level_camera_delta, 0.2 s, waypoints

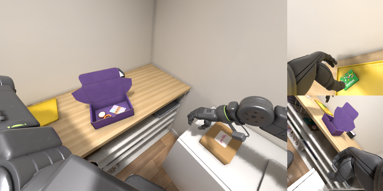R 236 400 218, 0 100 0, -79 0 62, 27, tips 13 20 104, 18 59 106, 3 59 106, -10 59 102, -23 61 91. L -793 426 316, -2 100 1, 93 2 -38, 52, tips 12 -7 104, 20 -71 106, 5 -71 105, -8 -34 56, -18 -33 50. Base. Camera 507, 0 70 72, 100 0 0

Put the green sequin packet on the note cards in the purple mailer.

R500500500500500500501t500500500i500500500m500500500r500500500l500500500 L500524498500500500499t500500500i500500500m500500500l500500499 B500500500
